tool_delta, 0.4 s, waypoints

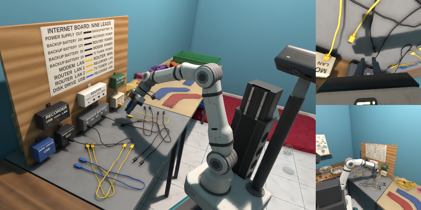R -114 615 1058, -49 84 -23, 42 0 -91, 21. Base. Camera 1457, 5 47 88, 100 -10 0

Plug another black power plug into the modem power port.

R501522521486500480500 B500500500
